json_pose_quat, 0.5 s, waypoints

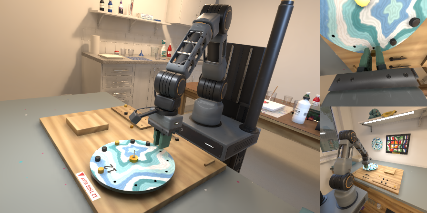R 461 122 77, 0 0 -100, 0 -100 0, 14. Base. Camera 858 517 393, -64 -69 -33, -75 65 12
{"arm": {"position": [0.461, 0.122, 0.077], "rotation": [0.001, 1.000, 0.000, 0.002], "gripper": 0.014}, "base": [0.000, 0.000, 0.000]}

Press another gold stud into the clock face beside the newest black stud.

{"arm": {"position": [0.461, 0.122, 0.067], "rotation": [0.001, 1.000, -0.004, -0.002], "gripper": 0.000}, "base": [0.000, 0.000, -0.001]}
